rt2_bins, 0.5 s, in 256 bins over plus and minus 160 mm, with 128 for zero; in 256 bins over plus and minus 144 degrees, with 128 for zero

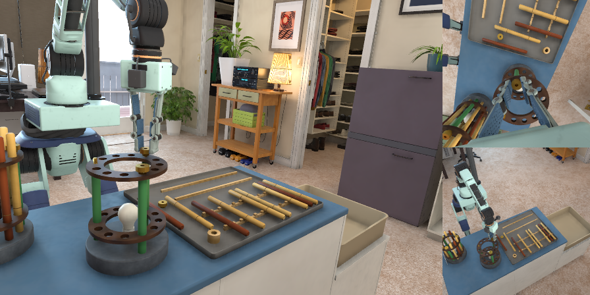R 597 -4 944, -1 2 -100, 85 53 0, 24. Base. Camera 1232 -363 1131, -71 66 -25, 67 74 7

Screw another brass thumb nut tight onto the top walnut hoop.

0 128 128 129 128 128 74 255 128 128 128
